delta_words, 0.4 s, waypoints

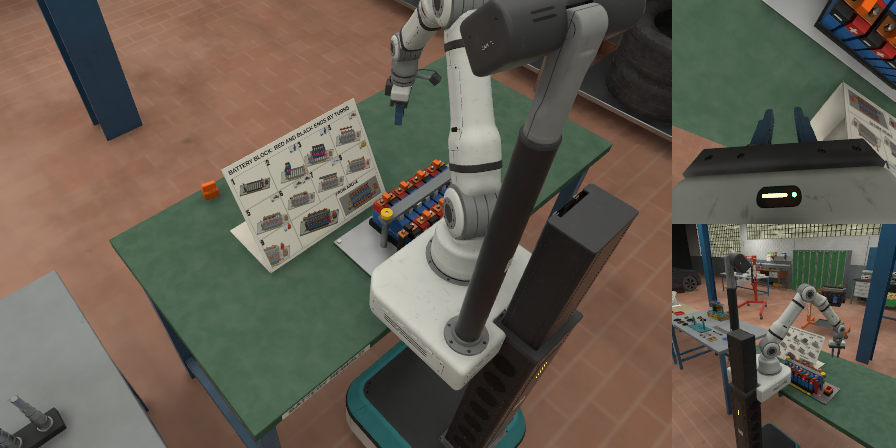R 173 947 1206, 0 100 0, -23 0 -97, 29. Base. Camera 1117, -1 76 65, 100 1 0

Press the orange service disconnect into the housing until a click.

R left 148 down 22 away 55 ccw 19 B500500500
